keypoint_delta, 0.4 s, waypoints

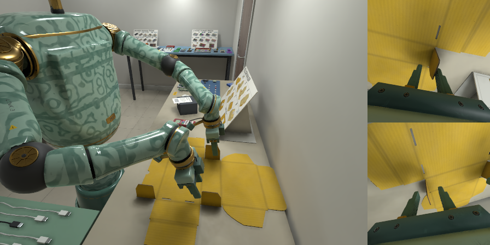R 40 480 416, 33 94 7, 14 -13 98, 47. L 127 504 631, 17 98 -2, 14 0 99, 34. Base. Camera 1416, 0 51 86, 100 1 0

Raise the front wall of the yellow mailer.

R457496509518491490517498482 L511501489490498489499502556 B500500500
